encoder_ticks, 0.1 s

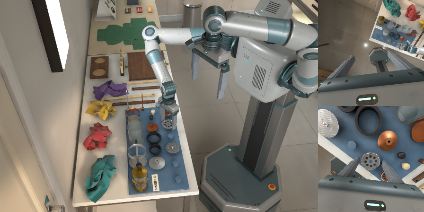R joints 86 52 -120 125 -112 65 -107, 447 -275 37, -1 0 -100, 9 -100 0, 88. L joints 147 17 -126 70 -36 99 -141, 584 142 647, 0 0 -100, 0 -100 0, 128. Torso joints 733. Base. Camera 1252 802 1377, -42 -61 -67, -82 57 -1
3024,2643,688,3466,771,2791,831,88,3723,2237,610,2844,1640,3174,448,128,733,0,0,2048

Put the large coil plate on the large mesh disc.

3022,2642,688,3467,765,2791,835,88,3724,2237,610,2845,1640,3174,448,128,733,0,0,2048
